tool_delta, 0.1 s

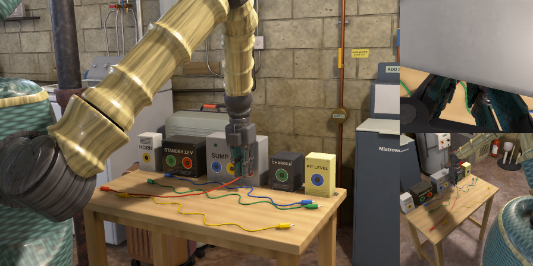R 115 442 1408, 5 100 7, 85 -1 -52, 14. Camera 507, -1 22 98, 100 5 0

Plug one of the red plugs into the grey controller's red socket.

R499500500500500500516
